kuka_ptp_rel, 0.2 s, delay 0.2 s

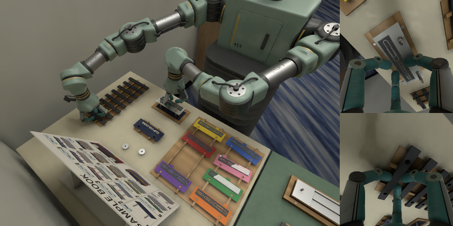R joints 80 30 -101 28 -109 96 -34, 616 -416 3, -9 0 -100, -99 -5 9, 20, tips 0 -19 132, 14 11 132, -14 10 131. L joints 76 -15 -94 91 -144 111 74, 342 -183 40, 7 0 -100, 100 5 7, 25, tips 0 26 133, 15 -11 131, -14 -11 131. Torso joints 354. Base. Camera 820 204 708, -49 -41 -77, -65 76 1

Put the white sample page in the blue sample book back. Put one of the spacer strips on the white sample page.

R: PTP_REL {A1 3.71, A2 3.39, A3 -1.04, A4 7.97, A5 -1.12, A6 2.30, A7 3.41}
R: GRIP(5.0)
R: SET_index({index_x -2.6, index_y 0.7, index_z -1.6})
R: SET_middle({middle_x 1.8, middle_y 0.7, middle_z 0.2})
L: PTP_REL {A1 -1.17, A2 0.11, A3 -0.86, A4 -0.60, A5 -0.66, A6 -1.04, A7 0.18}
L: GRIP(10.1)
